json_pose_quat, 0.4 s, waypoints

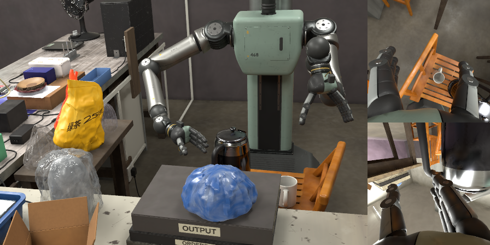R 636 -215 642, 60 80 -6, -80 60 0, 76, tips 0 -78 144, 23 9 156, 0 16 157, -23 9 156. L 733 227 811, 48 13 -87, 26 -97 0, 126, tips 0 76 145, 23 -74 147, 0 -74 147, -23 -74 147. Camera 2164 140 1433, -88 -24 -40, -23 97 -7
{"right": {"position": [0.636, -0.215, 0.642], "rotation": [0.612, -0.327, 0.651, 0.307], "gripper": 0.076, "thumb": [0.000, -0.078, 0.144], "index": [0.023, 0.009, 0.156], "middle": [0.000, 0.016, 0.157], "ring": [-0.023, 0.009, 0.156]}, "left": {"position": [0.733, 0.227, 0.811], "rotation": [0.033, -0.958, -0.127, -0.254], "gripper": 0.126, "thumb": [0.000, 0.076, 0.145], "index": [0.023, -0.074, 0.147], "middle": [0.000, -0.074, 0.147], "ring": [-0.023, -0.074, 0.147]}}

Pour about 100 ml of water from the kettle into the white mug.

{"right": {"position": [0.637, -0.199, 0.589], "rotation": [0.612, -0.355, 0.612, 0.353], "index": [0.023, 0.009, 0.155], "middle": [0.000, 0.015, 0.157], "ring": [-0.023, 0.009, 0.155]}, "left": {"position": [0.734, 0.227, 0.810]}}
